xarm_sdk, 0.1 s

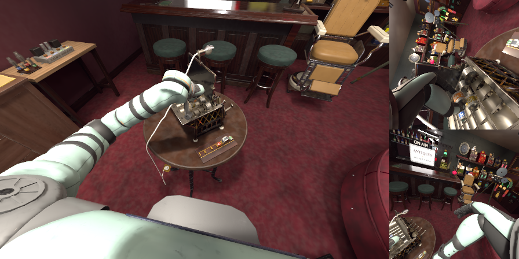R 306 -150 667, 27 40 -87, 82 -57 0, 81, tips 13 -10 103, 18 89 104, 3 90 105. L 501 103 222, 41 29 -86, -74 66 -13, 8, tips 13 -25 104, 13 -54 105, 6 -38 53. Base. Head 11 52. Camera 70 14 588, 60 12 -79, 19 -98 0
right.set_servo_cartesian([305.8, -150.3, 666.7, -179.8, -29.0, 55.5])
right.set_gripper_position(850)
right.move_thumb(12.6, -10.3, 103.3)
right.move_index(17.8, 89.0, 104.3)
right.move_middle(3.4, 89.6, 105.3)
left.set_servo_cartesian([500.9, 103.4, 221.9, -171.6, 29.3, -127.8])
left.set_gripper_position(86)
left.move_thumb(13.4, -25.0, 104.4)
left.move_index(13.3, -53.7, 105.2)
left.move_middle(5.7, -37.7, 52.8)
base.move(0.0, 0.0, 0.0)
head.move(11.0, 52.1)

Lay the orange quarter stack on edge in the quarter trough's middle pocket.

right.set_servo_cartesian([305.7, -150.4, 666.7, -179.9, -29.0, 55.5])
left.set_servo_cartesian([525.0, 123.0, 214.2, -174.8, 33.6, -134.7])
left.set_gripper_position(0)
left.move_thumb(14.0, -36.0, 101.4)
left.move_index(14.7, -43.0, 102.1)
left.move_middle(5.7, -37.8, 52.7)
base.move(0.1, 0.0, 0.0)
